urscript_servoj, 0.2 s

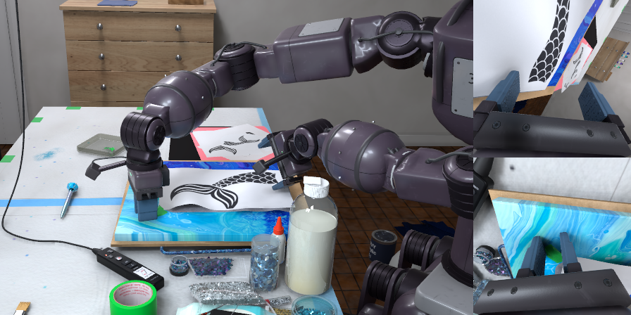R joints 50 74 -36 80 78 -80 43, 659 -518 54, 0 0 -100, -49 -87 0, 26. L joints 92 -9 -81 76 -110 37 -96, 356 -417 94, -23 -73 -64, -20 -61 77, 93. Torso joints 159. Camera 1321 270 607, -71 -59 -39, -65 76 3
servoj([0.8742, 1.2921, -0.6250, 1.3912, 1.3657, -1.4017, 0.7498]) # right
rq_move(185) # right
servoj([1.5979, -0.1579, -1.4069, 1.3231, -1.9176, 0.6388, -1.6792]) # left
rq_move(4) # left
set_torso([0.159])

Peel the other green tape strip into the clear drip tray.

servoj([0.8677, 1.2874, -0.6280, 1.3884, 1.3586, -1.3866, 0.7484]) # right
rq_move(253) # right
servoj([1.6001, -0.1600, -1.4057, 1.3185, -1.9161, 0.6392, -1.6818]) # left
rq_move(0) # left
set_torso([0.157])
